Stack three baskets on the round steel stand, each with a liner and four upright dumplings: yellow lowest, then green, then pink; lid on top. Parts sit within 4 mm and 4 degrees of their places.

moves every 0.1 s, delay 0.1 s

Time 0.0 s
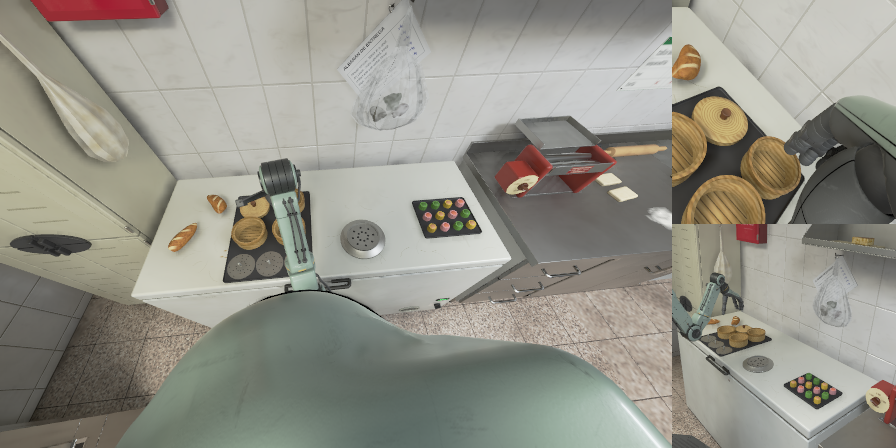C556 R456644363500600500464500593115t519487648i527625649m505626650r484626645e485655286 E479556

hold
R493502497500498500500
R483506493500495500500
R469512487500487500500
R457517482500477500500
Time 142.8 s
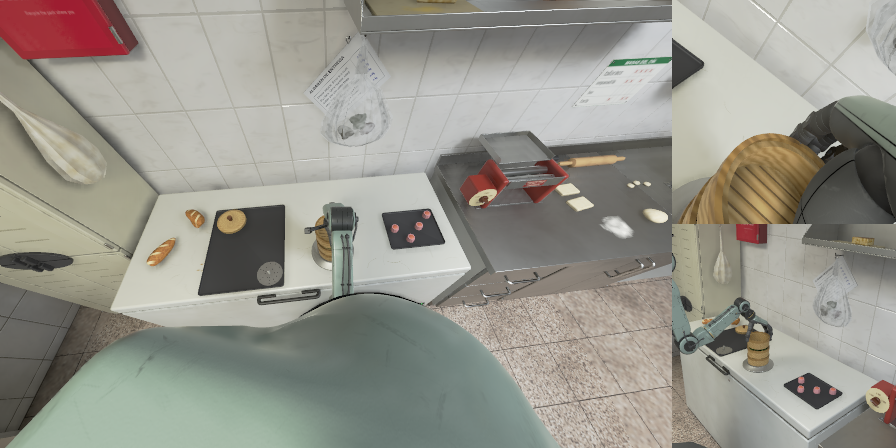C556 R497685367500600500489500599115t519482644i528633645m505632647r484627645e507664260 E526556

R499508499500500497500t497512502i499488504r501496501
R499509499
R500507499500500499500
hold
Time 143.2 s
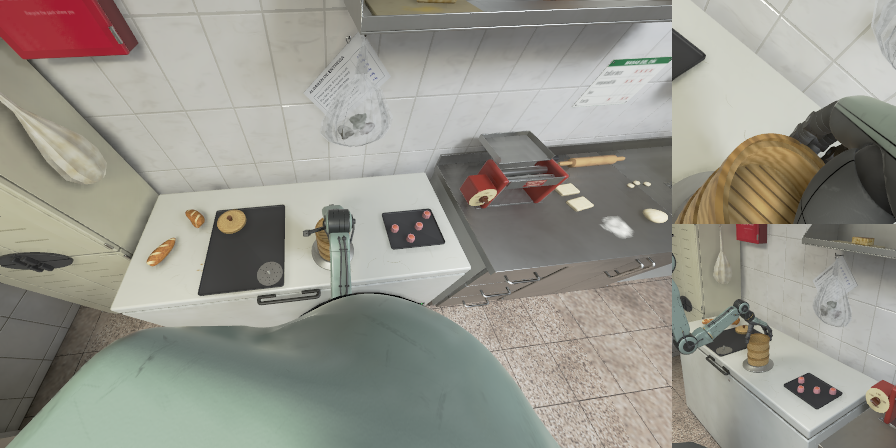C556 R497689366503600500489501599115t519482644i528633645m506633647r484627645e507665258 E526556

R500501500
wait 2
Rt498508501i499491503m500494501r500496501
Rt499502500i500497501m500498500r500499500
Rt500499500i500501500m500501500r500501500
Rt500499500
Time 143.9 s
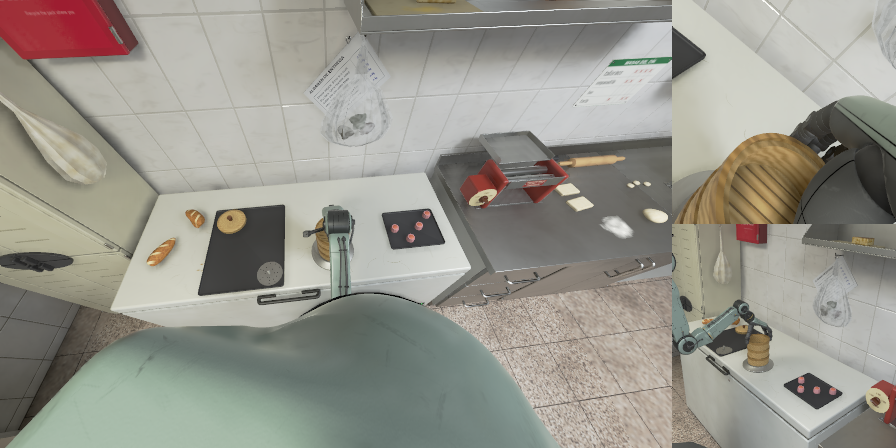C556 R497689367503600500489500599115t519481644i528634645m505633647r484628645e507665258 E526556

Rt500499499i500500499m500501499r500501499
Ri500500499r500501499
Rt499497498i500502498m500503497r500503498
Rt505492495i500506495m500506495r500509495
Rt502492496i499504497r500509494
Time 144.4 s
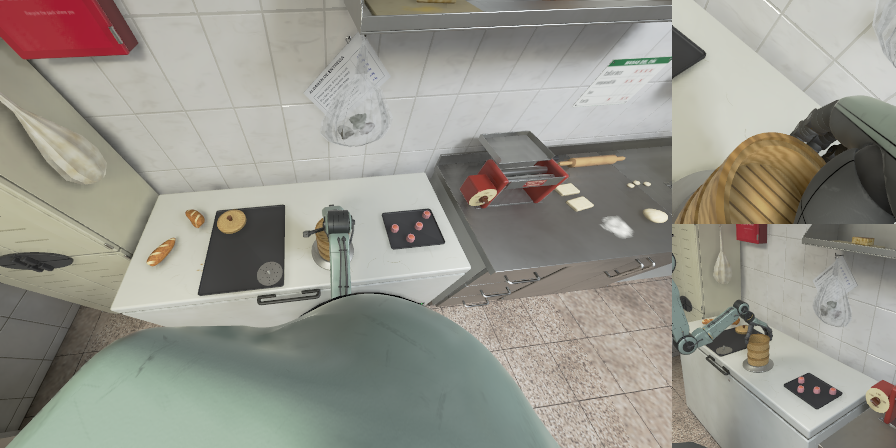C556 R497689366503600500489501599115t519479642i528636643m505635645r484630644e507665258 E526556

Rt497497498m500503498r500508494
R500498500t497500500r500504497
R500492500i500499500
R500484500t501500500
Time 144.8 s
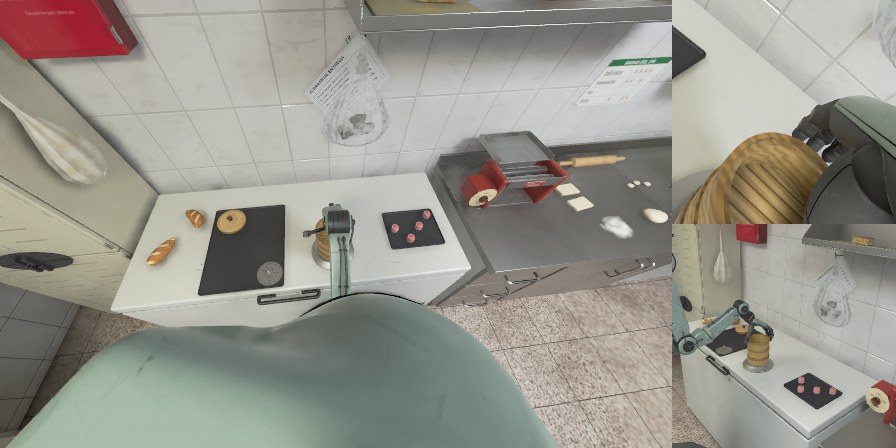C556 R497688366503600499489501599115t519473639i527640640m505640641r484640637e507665259 E526556

R500476500
R500473500
R500477500
R500484500
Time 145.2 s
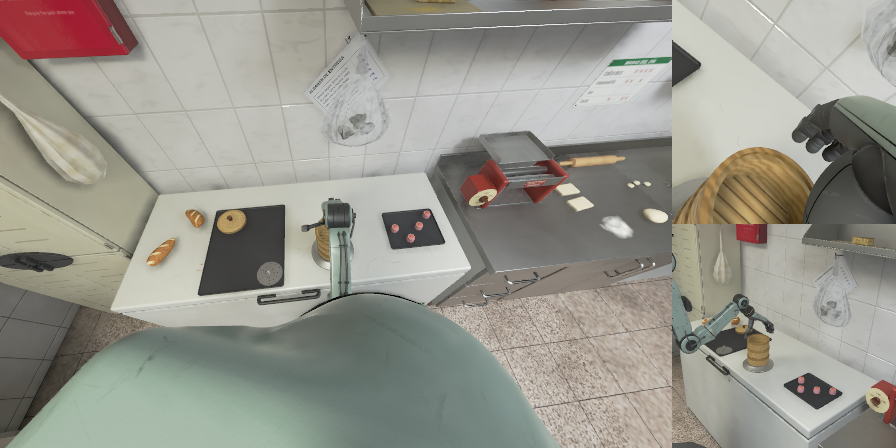C556 R497678367503600500489500599115t520473639i527639640m505640641r484640637e507664263 E526556

R500492500
hold
hold
hold
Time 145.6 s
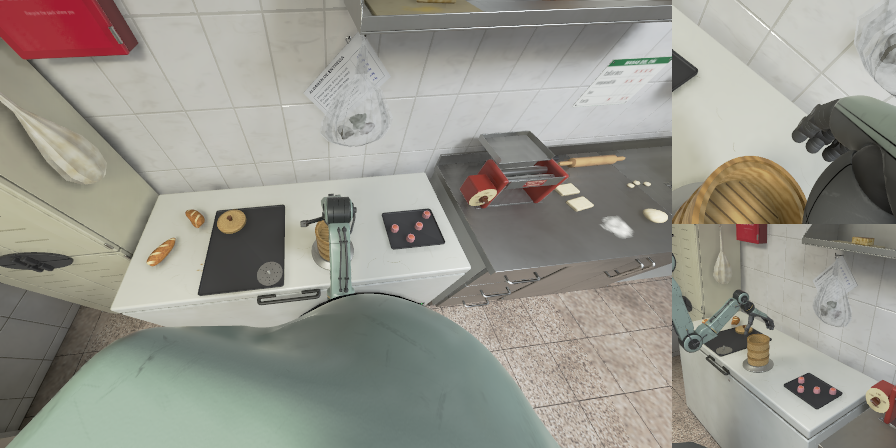C556 R497675366503600500489501599115t520473639i527639640m505640641r484640637e507663265 E526556

Ri500499501m500497500
Rt500503503i497496504m500474502r500488504
Rt503508506i495491507m500435487r500446500
Rt501512507i494488507m502422460r501415469
Rt501512506i495489505m503445454r502427448
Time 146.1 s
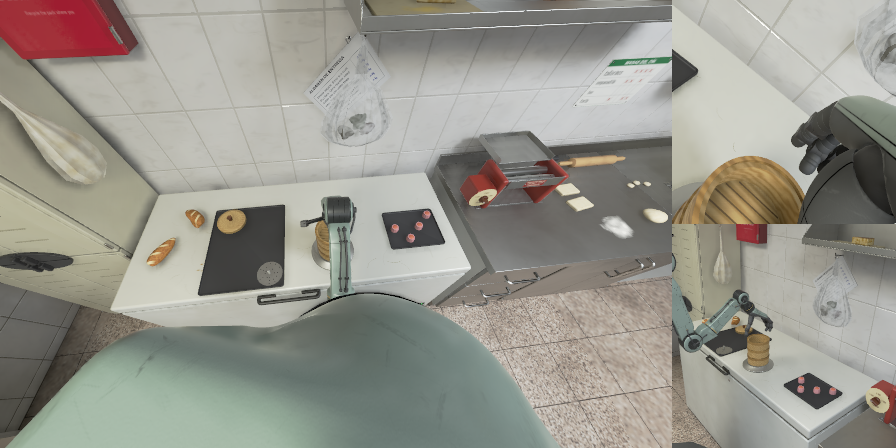C556 R497675366503600500489501599115t521478643i523634645m505592637r484603641e507663265 E526556

Rt498507503m502477467r502465447
Rr502492471
Rm500498492r501499489
Ri500499500m500499494r500500496
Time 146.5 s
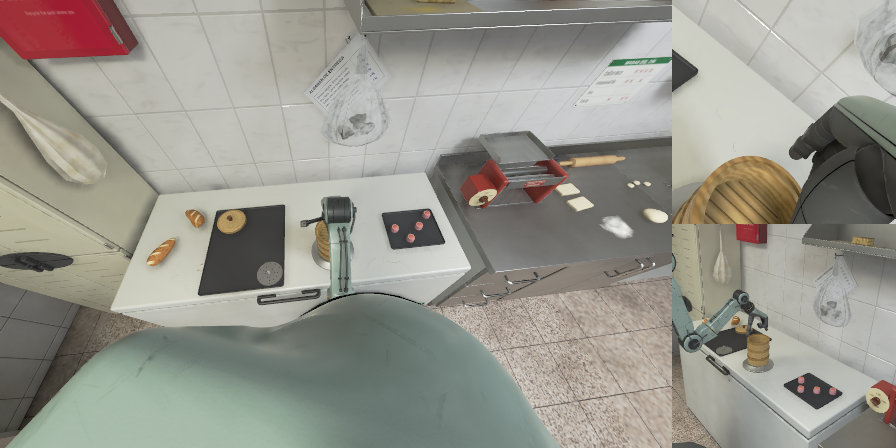C556 R497675366503600500489501599082t520487647i520623649m508553594r487548582e507663265 E526556

R494501497t500504501i500496501r500500498
R485503493500499500500t500507501i500494500
R473506488500497500500t500510501i500494500
R461509483500495501500t500510500i500492499
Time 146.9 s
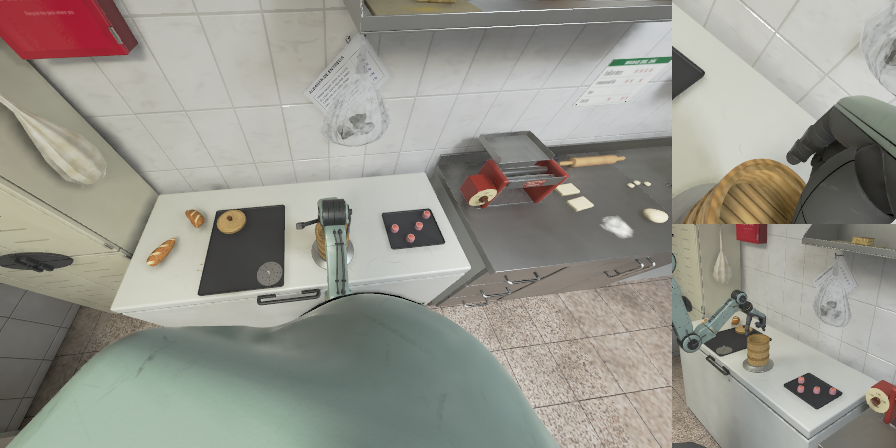C556 R493676364503600500488501599073t520492649i520616651m508552590r487548580e506664263 E526556

R453511479501493501500t500510500i500491500
R450511477501492501500t500510500i500490500
R450512477500492501500t500511500i500490500
R450514477500492502500t500511500i500490500
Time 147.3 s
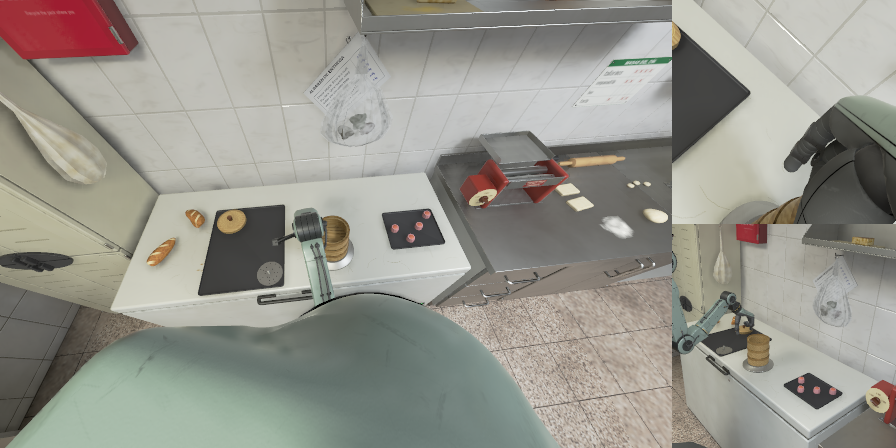C556 R472680355503600501477500597054t520505649i520604650m508552590r487548580e504665255 E526556

R450517478500492502500t500511500i500490500
R451521478500492502500t500510500i500489500
R453525479500491502500t500510500i500489500
R457530481501491502500t500510500i500489500
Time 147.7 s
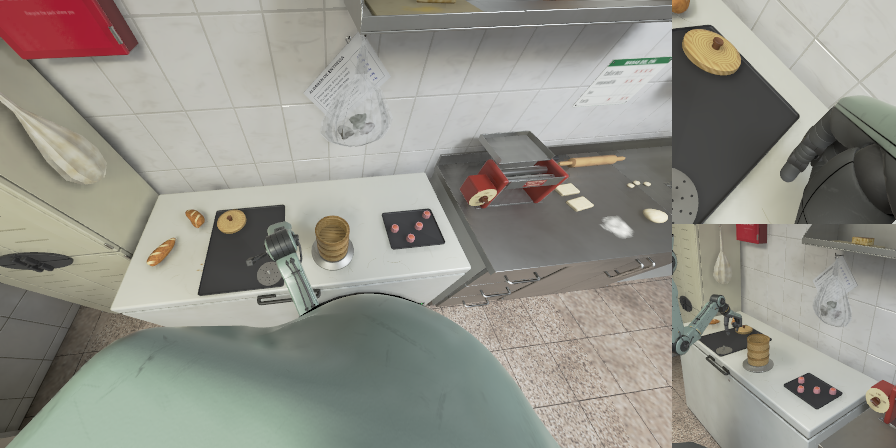C556 R450689346501600501465499594034t520518649i520591650m508552590r487548580e503666250 E526556

R464537484501493502500t500510500i500494500
R473541488500494502500t499510500i500494500
R483537492t500500499i500495499
R493529496500498501500t500505499i501488498m500500498r500500498
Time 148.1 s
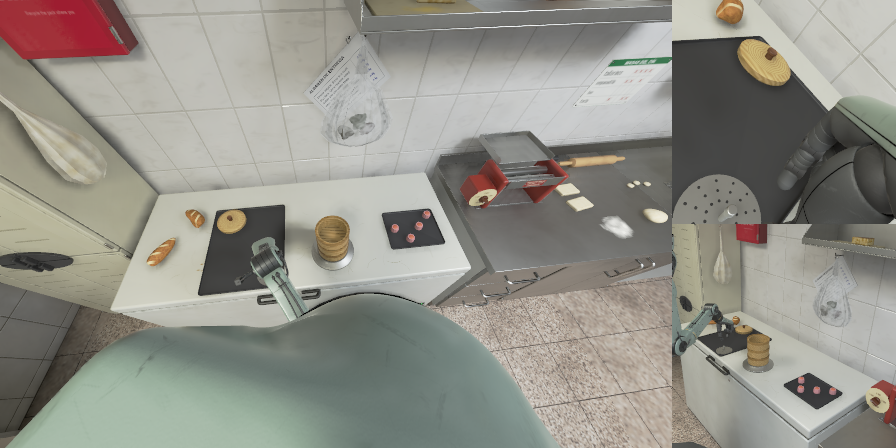C556 R435705339500600502456498590018t519530649i520582650m508552590r487548580e503666246 E526556

R498518499500499501500t500501500i500498500m500501500r500500499
R500507500t500503501m500500501r500500501
Rt500499500i500502500m500500501r500500501
Rt501506499i501494499m500500499r500500499
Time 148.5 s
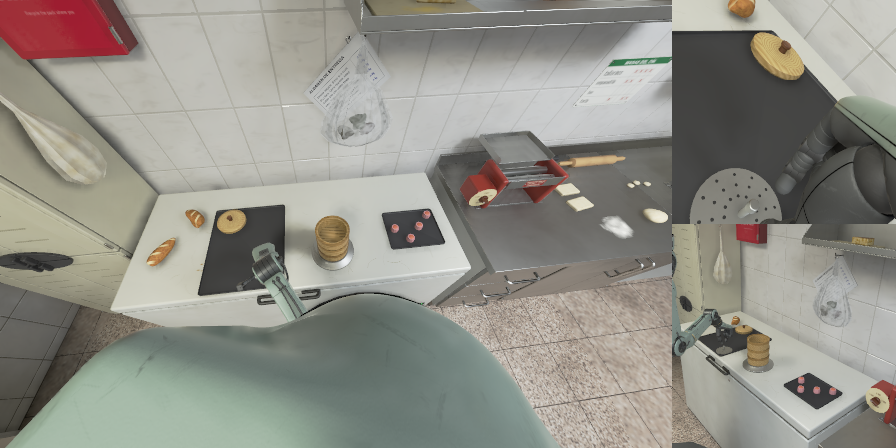C556 R434711338499600502455498589015t520532649i520578650m508552590r487548580e504666245 E526556

R500500501t500502500i500501500m501500500r500500499
R497507502m500500501r500500501
R492516503m500500501r500500501
R492522502
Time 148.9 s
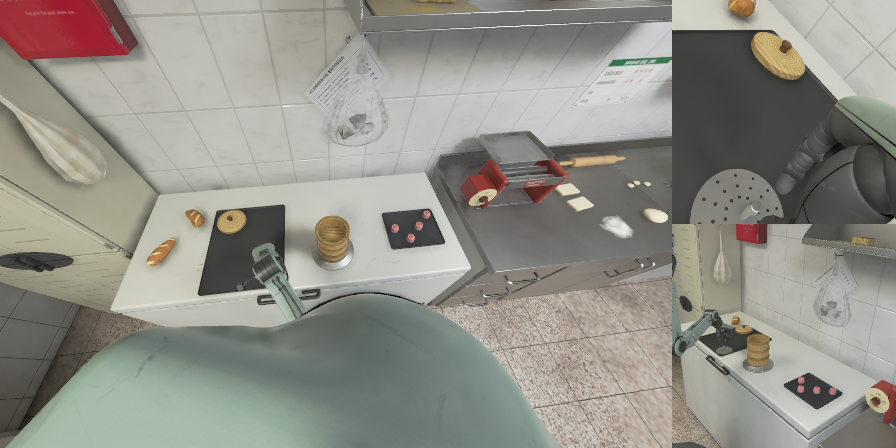C556 R432715339499600502455498589013t520534649i521578650m508552590r487548580e503666246 E526556

R496523501
R499516500
R500506500
hold
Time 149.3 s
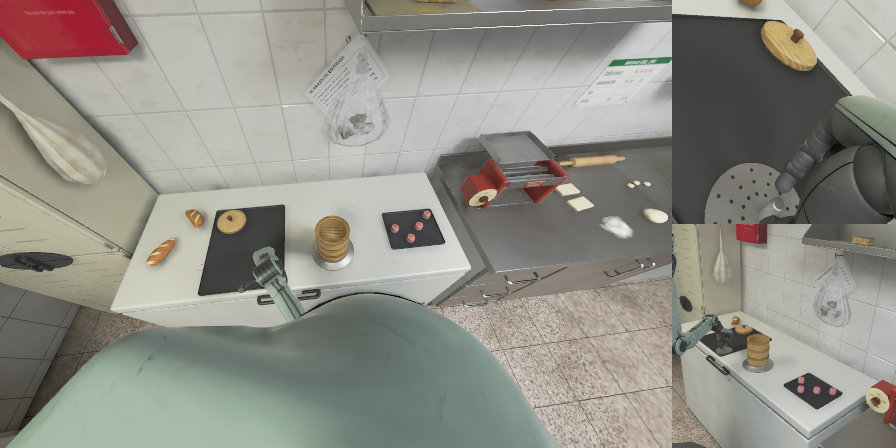C556 R431722340499600502455498589013t520533649i521579650m508552590r487548580e503666246 E526556

hold
R500500500t500503500i500499500
Rt500506500i500496500
hold
Rt499505500i500495500
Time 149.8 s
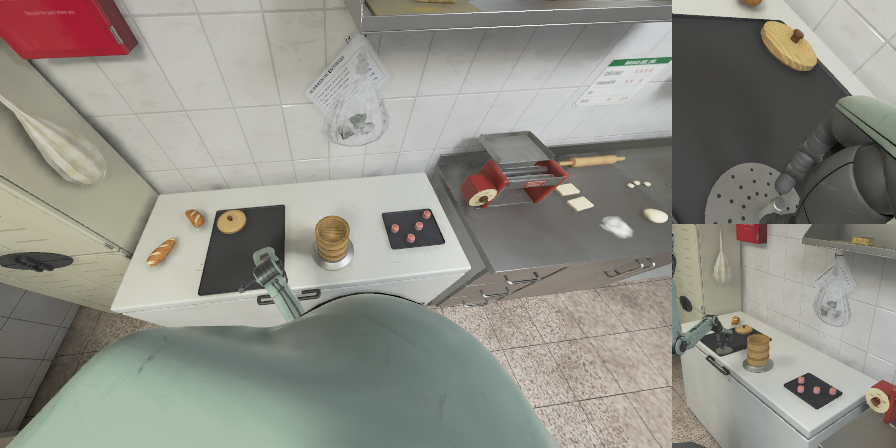C556 R431722340499600502455498589007t520538649i521576650m508552590r487548580e503666246 E526556

Rt500505500i501495500
Rt500505500i501495500
Rt500505500i500495500
Rt500501500i500499500
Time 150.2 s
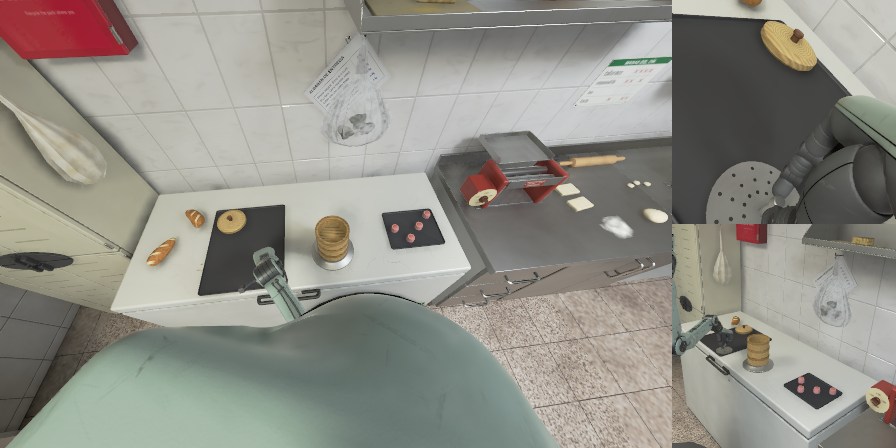C556 R431722340499600502455498589001t520542649i522572650m508552590r487548580e503666246 E526556

Rt500504498i500496498m500500498r500500499
Rt501506498i501494498m500499496r500500496
R500499500
R500494500t501507498i501494498m500500496r500500496
R501486500500501501500m500500496r500500497
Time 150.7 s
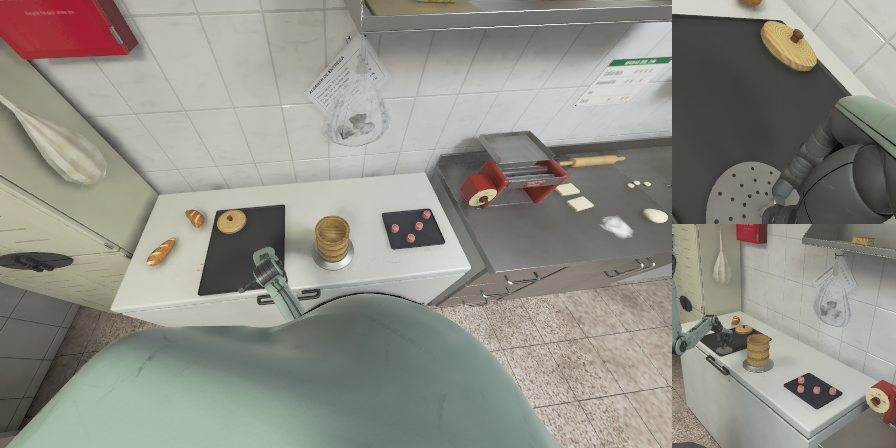C556 R431721340499600502455498589000t520543649i521571650m508552586r487548576e503666246 E526556

R502473500m500500496r500500497
R504461502500502500500m500500496r500500497
R509452505500505499500t500506498m500500496r500501497
R516447507500508499500
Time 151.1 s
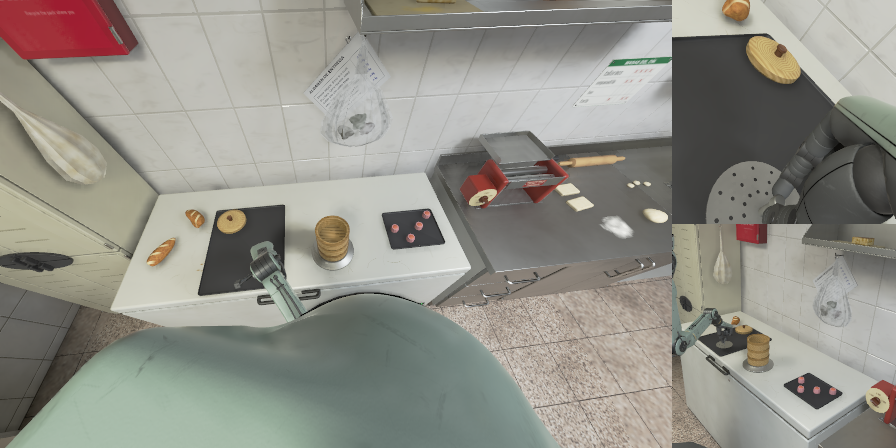C556 R432708340498600502457497590000t520543648i521571650m508552581r487549572e503666246 E526556

R525448510500509500500m500501497r500501498
R532452514499509500500
R539459516499508499500r500501498
R544465518500508499500
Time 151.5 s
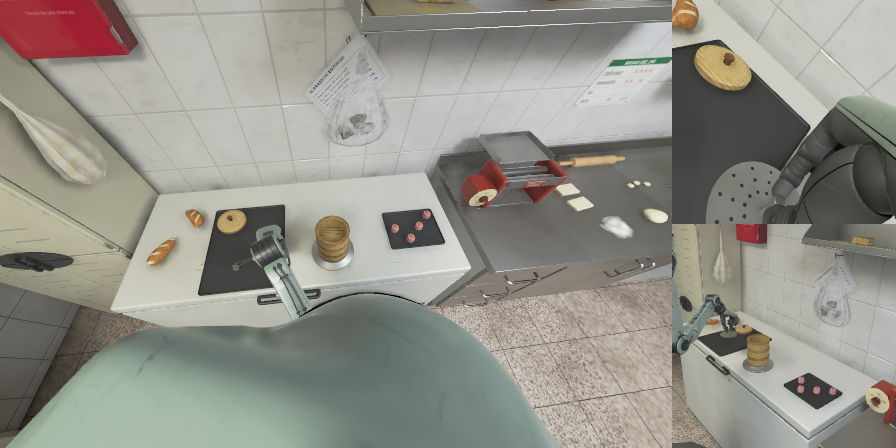C556 R447684346498600503471497596000t519543648i521571650m508553578r487550570e501665251 E526556

R547471520500509499500
R550476521500509499500
R552480522500509500500
R553484522500509499500
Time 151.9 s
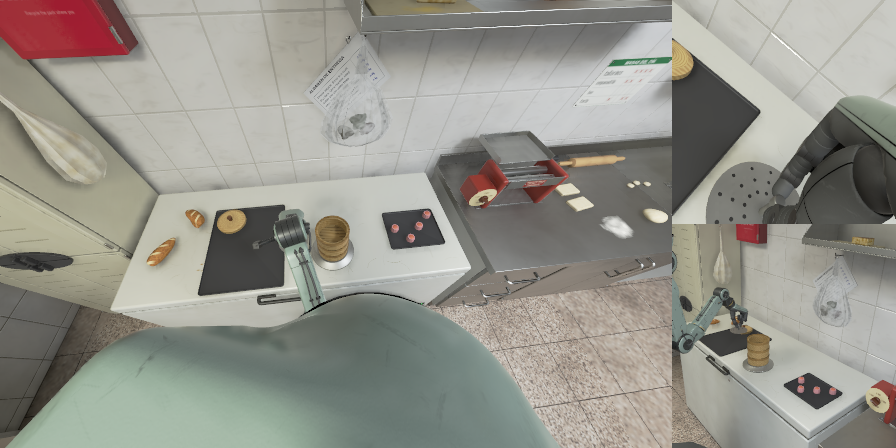C556 R468673355498600503484497599000t519543648i521571650m508553578r487550569e502665257 E526556

R554487523500508499500
R553491523500508499500
R550498520500507499500
R542505517500505499500
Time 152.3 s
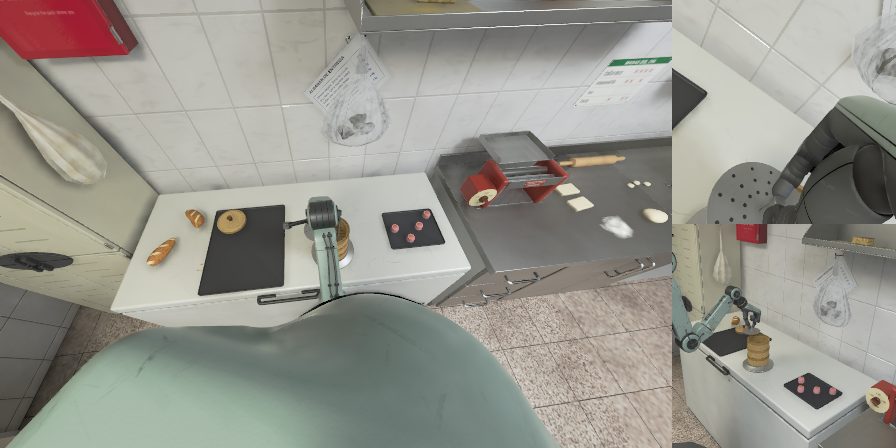C556 R491669364499600503495497600000t519543648i521571650m508553578r487550569e505664263 E526556

R527513511
R513516505
R504511501
hold
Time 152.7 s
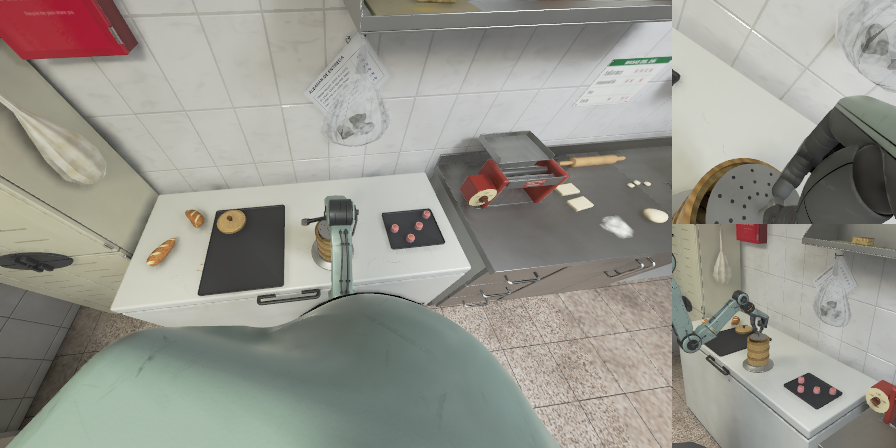C556 R499675367499600502497498600000t519543648i521570650m508553578r487550569e507664263 E526556

hold
hold
R500509500500501501500
R500519499501501503500
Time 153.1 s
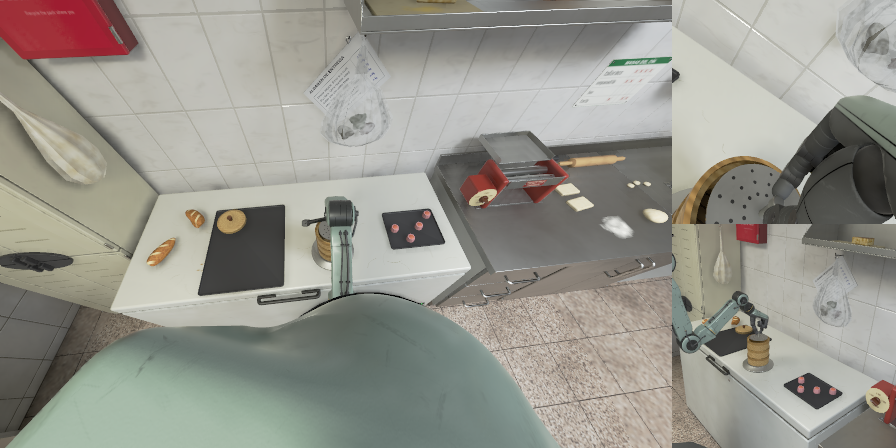C556 R499675367500600503497497600000t519543648i521570650m508553578r487550569e507664262 E526556

R501525499501500503500
R501527499
R500523499
R500516500
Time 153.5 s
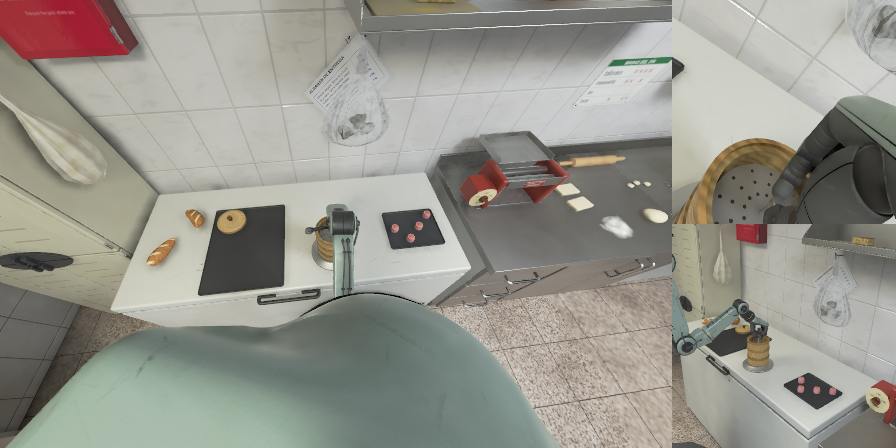C556 R499687367496600503498497600000t519543648i521570650m508553578r487550569e507665257 E526556

R500508500
hold
Rt502506499i501494499
hold
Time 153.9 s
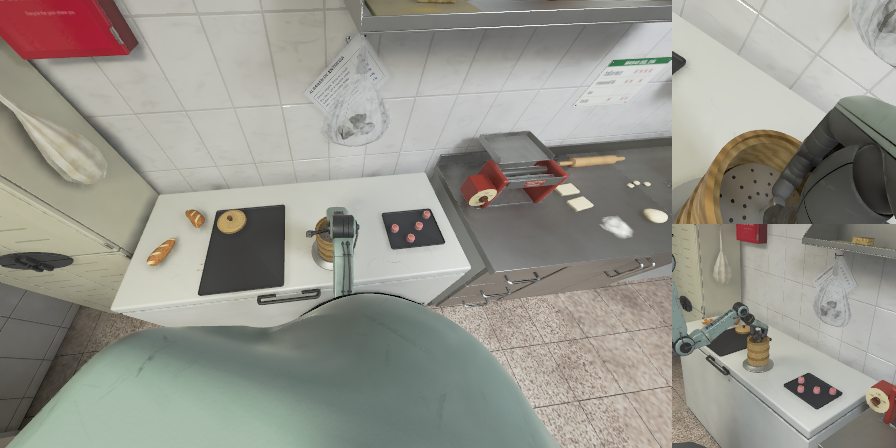C556 R499689367496600504498496600000t519543649i521570650m508553578r487550569e507665255 E526556

Rt501505499i500495499
Rt500502499i500499499
Rt500500499i500500499
Rt500499500i500501500
Rt500499500i500501500
Rt500499500i500501500
Rt500497500i499503500
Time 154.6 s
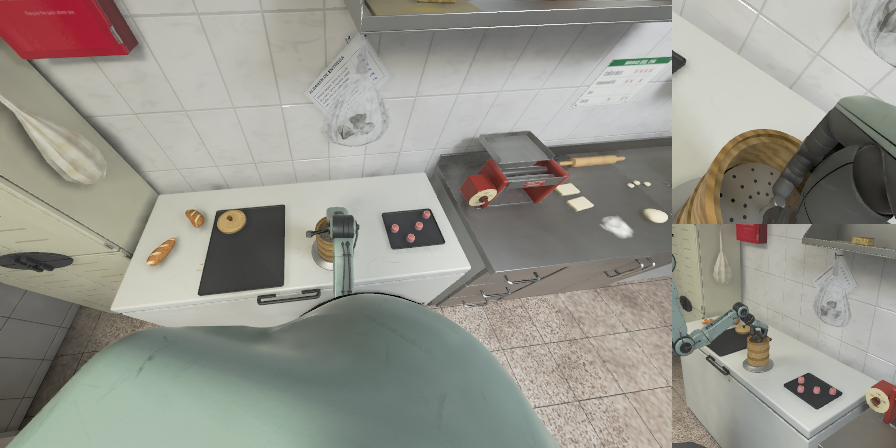C556 R499690367497600503498496600002t519542648i521572650m508553578r487550569e507665255 E526556

Rt500492500i499508500m500500502r500499503
Rt501490500i499509500m500499506r500499506
Ri499506500m500499505r500498507
Rm500500503r500499507
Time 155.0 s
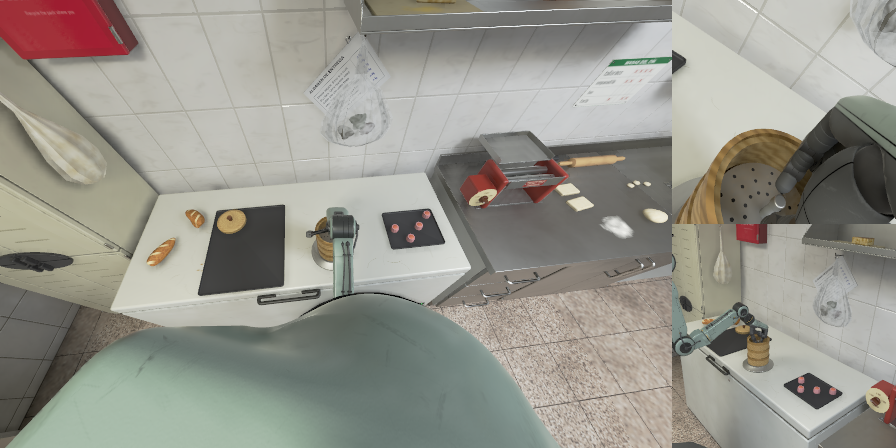C556 R499690367497600503498496600014t519534648i520580650m508552581r487549573e507665255 E526556

Rm500500503
R500499500r500500503
R500493500m500500503
R500485500m500500503r500500501
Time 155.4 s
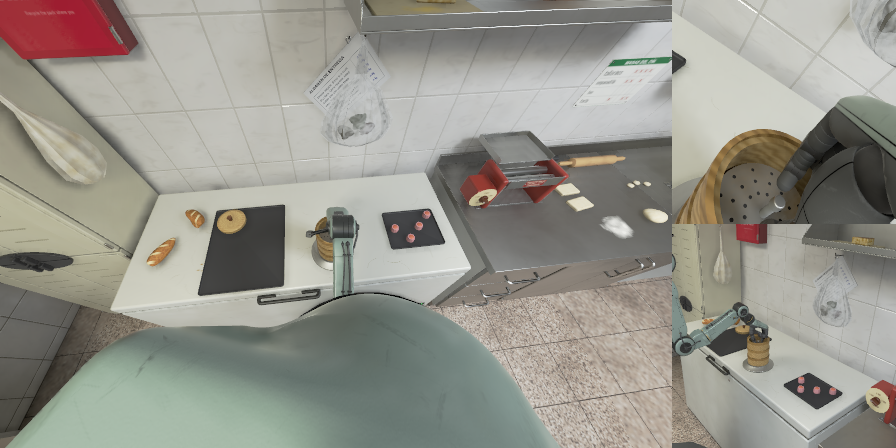C556 R499689367497600503498497600016t520531648i520581650m508552585r487548579e507665255 E526556

R501474501
R505467502m500500503
R518474505499500499500
R533487510499500497500
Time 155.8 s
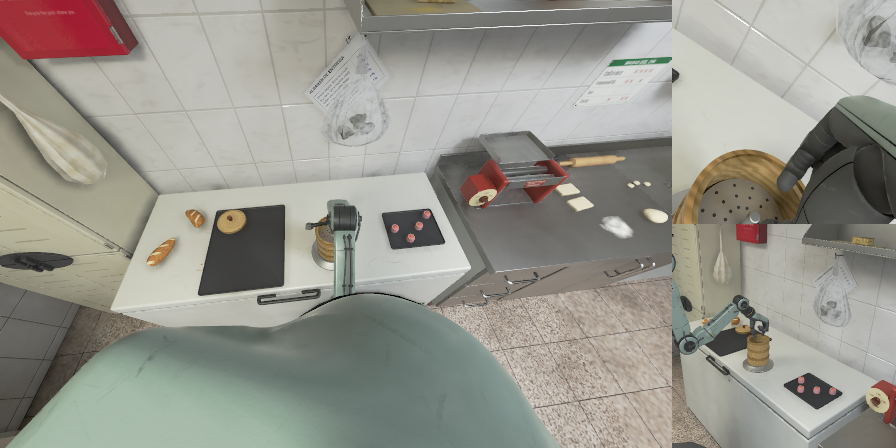C556 R503677368497600504498496600016t520531648i520581650m508552589r487548580e508664262 E526556

R546503514499500494500
R554515516500500491500
R557520517500500490500
R557521517500500490500
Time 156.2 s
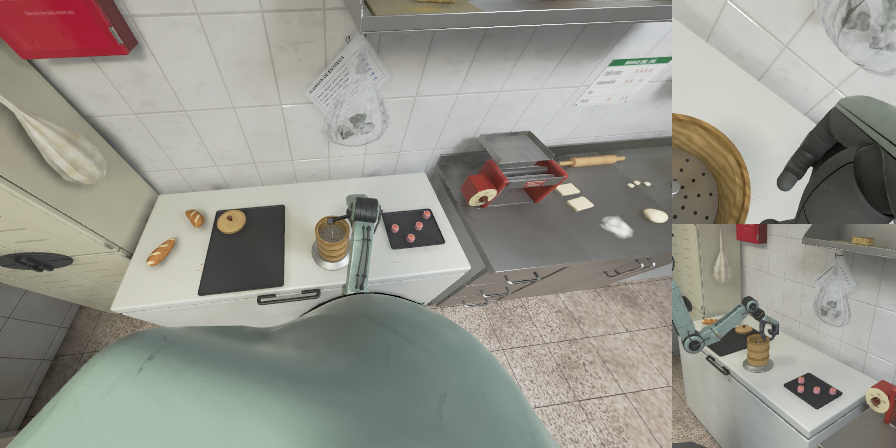C556 R522680374507600503497497600016t520531648i520581650m508552589r487548580e511663266 E526556

R557521517500501489500
R557523517500501489500
R557523517501500489500
R556522517501500490500
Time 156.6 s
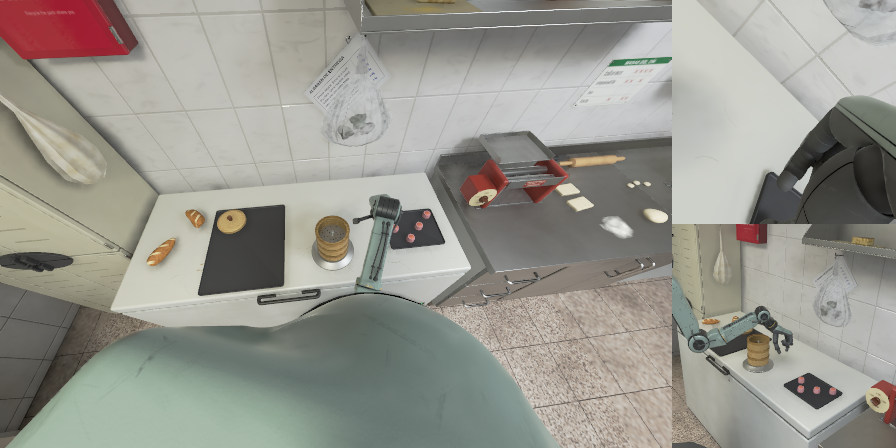C556 R549690381521598501498499600016t520531648i520581650m508552589r487548580e517661272 E526556

R556522517500500490500
R556522517500500489500
R556522517501500489500
R556522517501500489500
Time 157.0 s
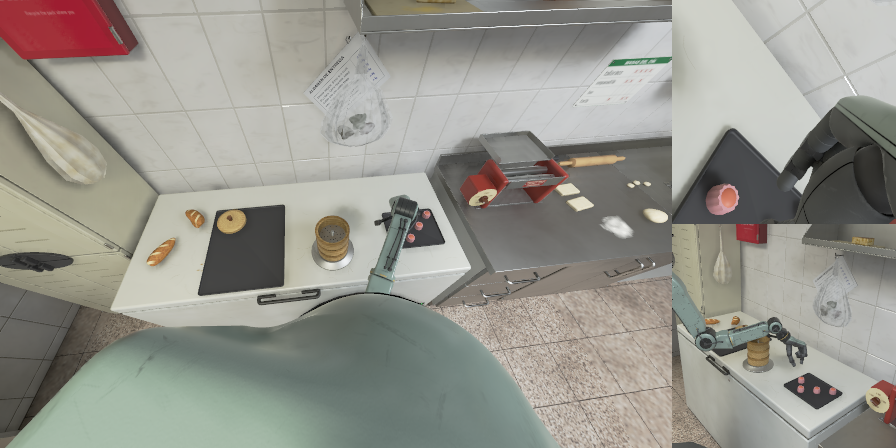C556 R577700390537593501497500600016t520531648i520581650m508552589r487548580e526656281 E526556

R553522516501500491500
R549522514501500493500
R536521510
R521519506501500498500
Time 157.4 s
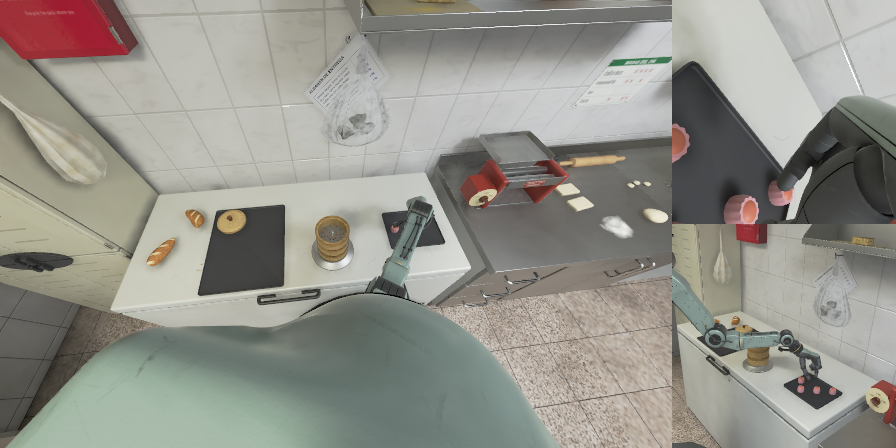C556 R597708395545589501498500600016t520531648i520581650m508552589r487548580e534650288 E526556

R509512503
hold
hold
hold
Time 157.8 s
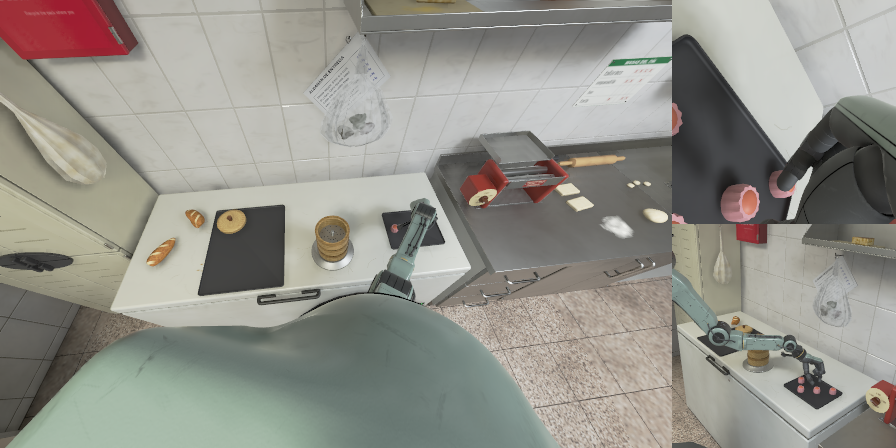C556 R601713396546589501498500600016t520531648i520581650m508552589r487548580e537647292 E526556

hold
hold
R500501501
hold
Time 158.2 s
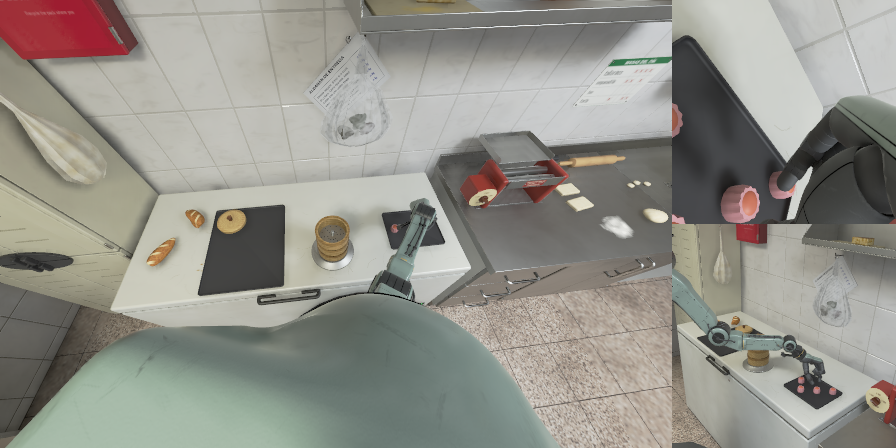C556 R601713396546589501498500600016t520531648i520581650m508552589r487548580e537647291 E526556

hold
hold
R502512503t500496500i500504500
R504523506499499499500t500494500i500506500
R504526505
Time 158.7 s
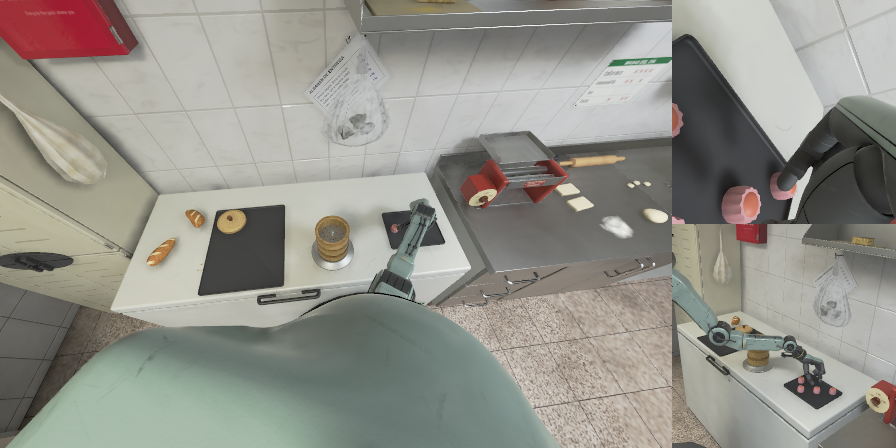C556 R602715397546589501498500600017t520530648i520582650m508552589r487548580e538646293 E526556

R502523503
R501514500i499501500
hold
hold
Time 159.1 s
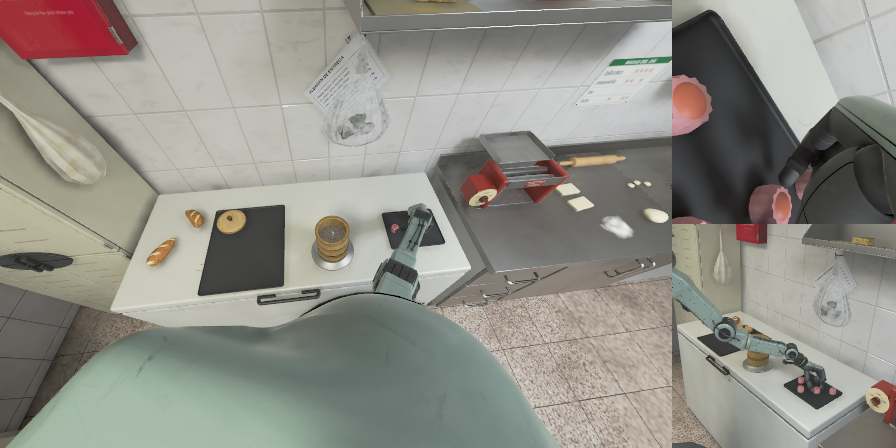C556 R603725398547588501497501600025t520525648i520587650m508552589r487548580e541642298 E526556

hold
Rt500501500i500499500
Rt500504500i501495500
hold
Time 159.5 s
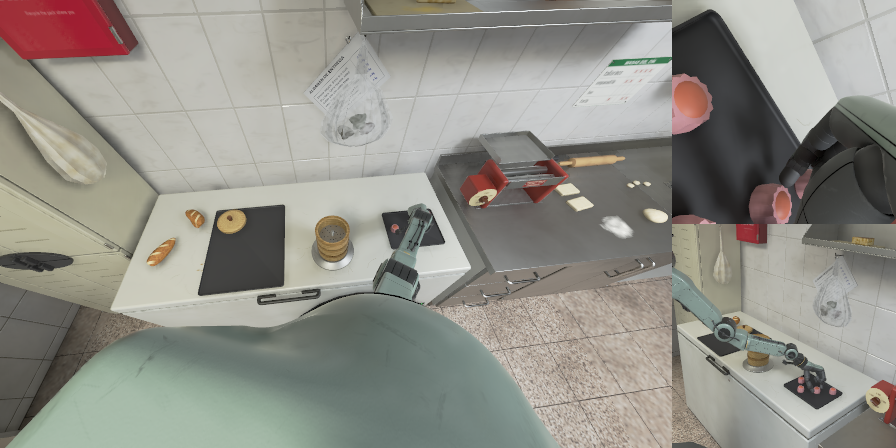C556 R603724398547588501497501600025t520525648i519587650m508552589r487548580e541642298 E526556

Rt500504500i501495500
Rt500503500i500496500
Ri500496500
Rt500503500i500496500
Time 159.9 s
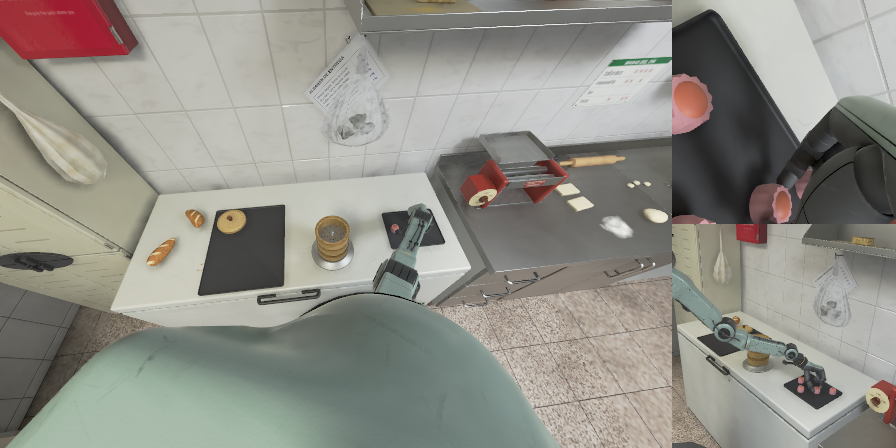C556 R603724398547588501497501600018t520530648i521582650m508552589r487548580e541642298 E526556

Ri500495500
Rt500501500i500498500
Rt500503499i500497499m500500497r500500497
R500499500m500500496r500500496
R500494500t500506499i501495499
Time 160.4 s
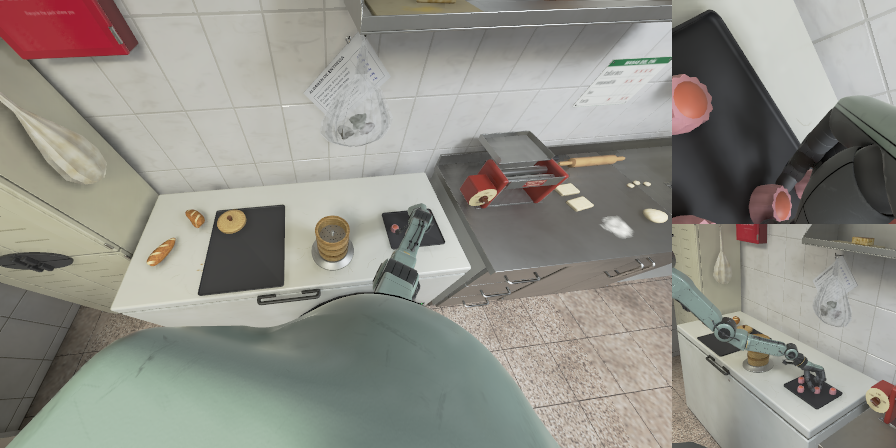C556 R603724398547588501497501600015t520531648i520579650m508552587r487548578e541642298 E526556

R498487500m500500496r500500497
R491480497500501500500r500501497
R484476494500502500500t500504500m500500497
R477475491500503500500
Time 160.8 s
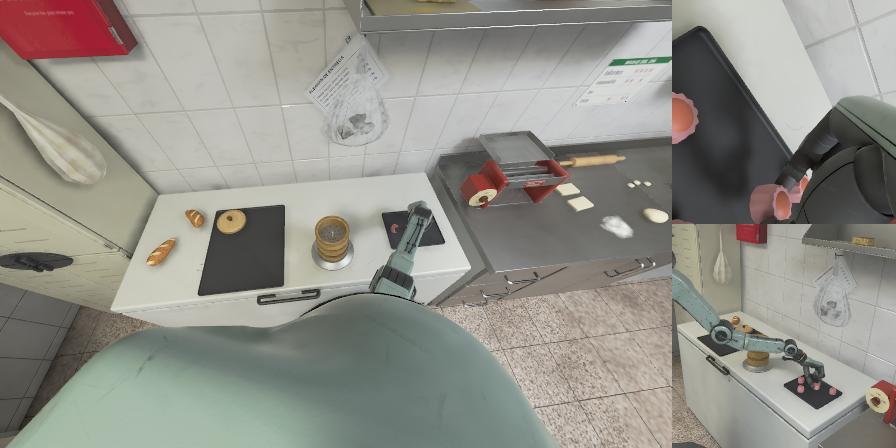C556 R600717397547588501498500600014t519532648i521578650m509552583r487549574e538645294 E526556

R468477489500506500500
R462478487500508500500
R456477485500509500500
R451475483499510500500
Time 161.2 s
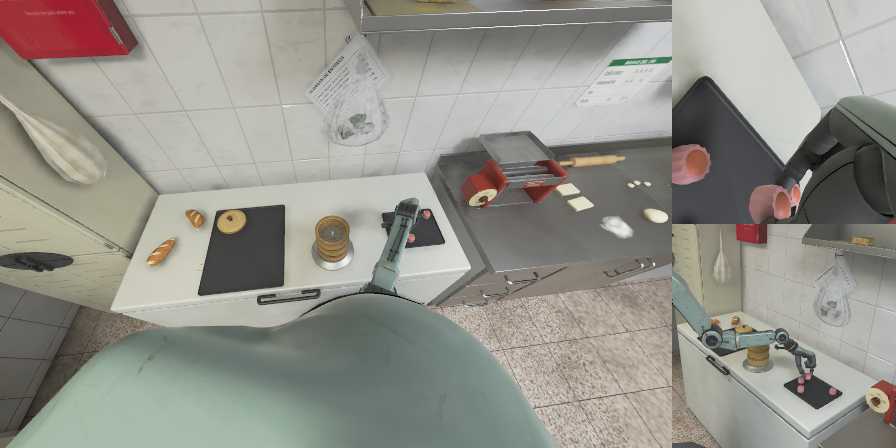C556 R585707392547588497507500600013t519532649i521577650m509552582r487549573e528653285 E526556

R448475482499511500500
R447474482499511500500t501505499i500495499r500500499
R448474482499511500500
R448474483499511500500
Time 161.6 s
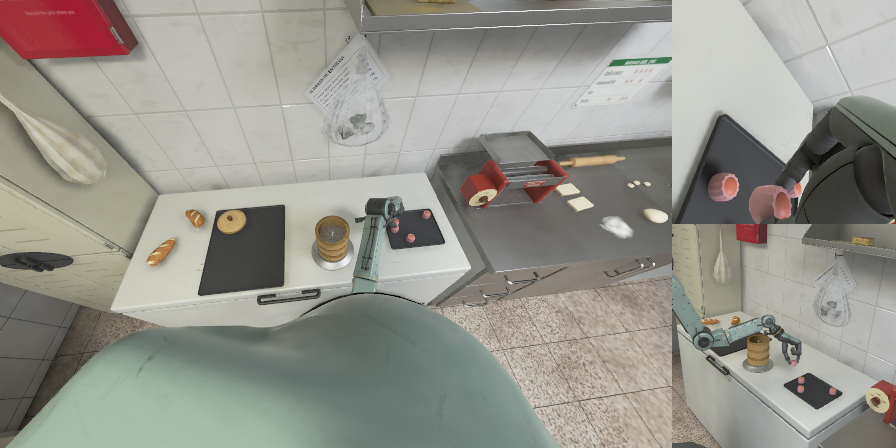C556 R563695384546588490522499598013t519533649i521577650m509552582r487549573e517659277 E526556

R448475483499511500500
R447474482499511500500
R447474482499511500500
R447474482499511500500
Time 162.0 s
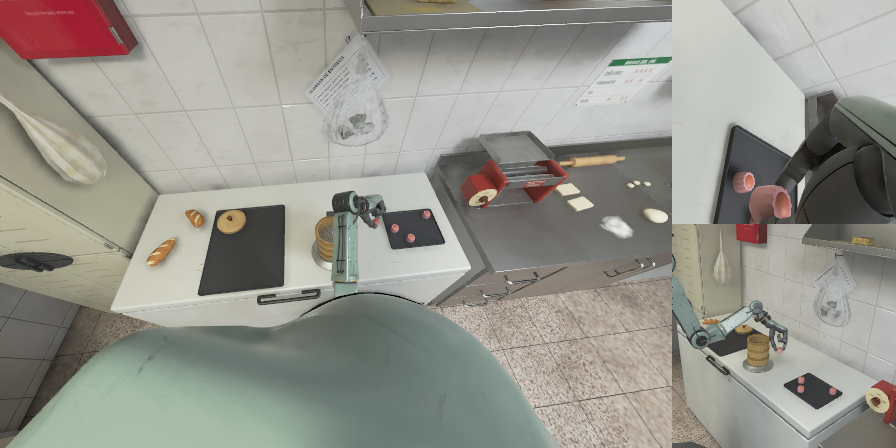C556 R539684376544588483538499593012t520533649i521577650m509552582r487549572e508660275 E526556

R447475482498511501500
R447477483498510501500
R450485484499508500500
R456495485499506500500
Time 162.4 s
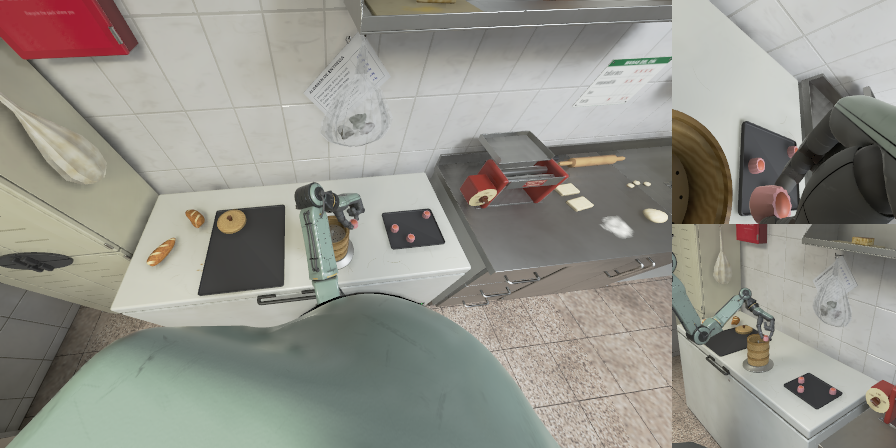C556 R516674367541588477551499586012t520533649i521577650m509552582r487549572e500659277 E526556

R469507489499504500500
R483515495
R494514498
R499506500499500501500
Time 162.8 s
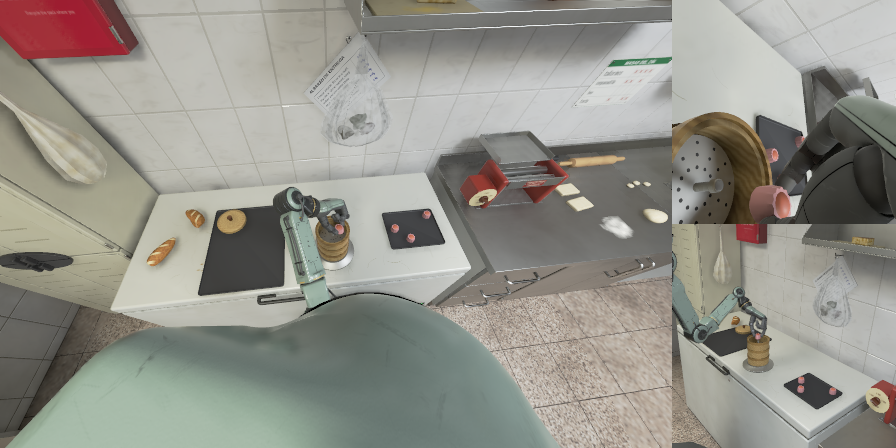C556 R505677363540588474555499584012t520533649i521577650m509552582r487549572e495659276 E526556

hold
hold
hold
hold
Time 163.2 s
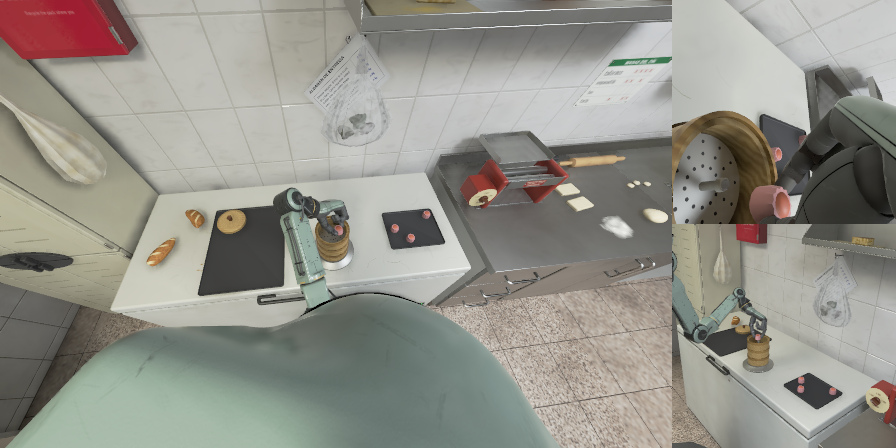C556 R505678363539588474555500584012t520533649i521577650m509552582r487549572e495659276 E526556

R501508500
R502518499
R502524499
R501525500
